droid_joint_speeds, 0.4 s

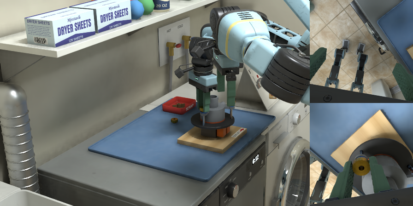R joints -33 116 64 116 -78 86 -154, 439 -328 152, 0 0 -100, 38 -92 0, 26. L joints 141 9 -84 86 -65 101 -99, 432 -20 306, 0 0 -100, 0 -100 0, 110. Torso joints 416. Base. Camera 735 1301 794, -8 -93 -35, -99 10 -5

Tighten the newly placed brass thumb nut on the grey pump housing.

[0.06, 0.02, -0.10, -0.01, 0.01, -0.04, 2.01, 1.00, -0.01, 0.00, -0.01, 0.00, 0.00, -0.01, 0.00, 0.00, 0.003, 0.000, 0.000, 0.000]
